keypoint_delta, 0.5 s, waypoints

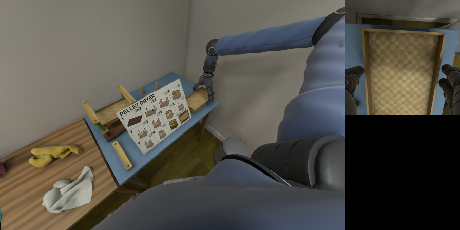R 240 649 694, 1 100 -1, 65 -1 -76, 152, tips 0 -88 177, 15 87 179, -15 87 179. Base. Camera 1481, 0 80 60, 100 0 0

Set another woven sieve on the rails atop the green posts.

R501502500512500486487501515t500508499i500490499m500488499 B500500500
